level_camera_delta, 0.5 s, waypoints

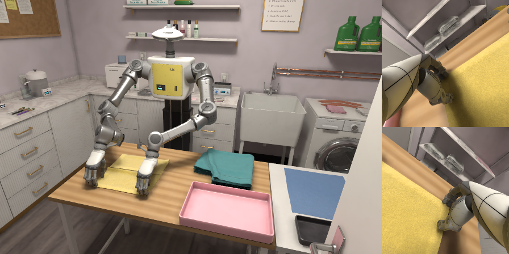R -447 710 966, -1 100 -3, -25 -3 -97, 49, tips 13 18 134, 25 83 136, 7 83 136, -11 83 131. L -208 710 907, -1 100 -2, 25 2 97, 49, tips 13 -18 134, 25 -83 135, 6 -83 136, -11 -83 131. Base. Camera 730, 1 40 92, 100 -2 0

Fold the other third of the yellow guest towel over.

R499505500500500500501t500500500i500500500m500500500r500500500 L500507500500500500499t500499501i500500500m501500499r500500500 B500500500
